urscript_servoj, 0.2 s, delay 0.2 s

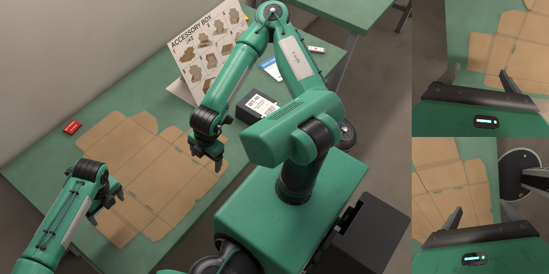R joints 110 31 -113 133 -85 70 8, 382 -96 976, 0 -1 -100, -100 0 0, 90. L joints 92 53 -95 119 90 -87 66, 498 228 976, 0 0 -100, 0 -100 0, 96. Torso joints 637. Base. Camera -56 426 2017, 38 -46 -80, -77 -64 0
servoj([1.9222, 0.5484, -1.9650, 2.3249, -1.4919, 1.2291, 0.1333]) # right
rq_move(46) # right
servoj([1.6116, 0.9264, -1.6516, 2.0827, 1.5625, -1.5141, 1.1563]) # left
rq_move(32) # left
set_torso([0.637])
set_base([0.000, 0.000, 0.0000])

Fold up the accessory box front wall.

servoj([1.7909, 0.5279, -2.0905, 2.3249, -1.7547, 1.1606, 0.2239]) # right
servoj([1.5041, 0.9347, -1.7307, 2.0502, 1.4404, -1.3669, 1.1255]) # left
rq_move(39) # left
set_base([0.000, 0.000, -0.0002])
